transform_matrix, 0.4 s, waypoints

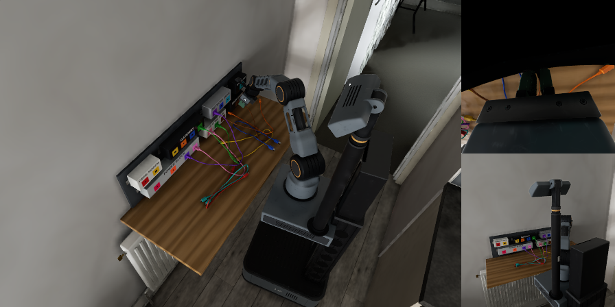R 504 -381 982, 43 -6 -90, -15 -99 -1, 11. Base. Camera 35 859 2099, 26 -59 -76, -92 -40 0
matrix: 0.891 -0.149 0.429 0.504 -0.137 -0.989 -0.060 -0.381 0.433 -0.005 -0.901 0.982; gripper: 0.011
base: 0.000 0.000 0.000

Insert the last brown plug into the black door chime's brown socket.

matrix: 0.886 -0.149 0.439 0.517 -0.135 -0.989 -0.063 -0.382 0.444 -0.004 -0.896 0.982; gripper: 0.000
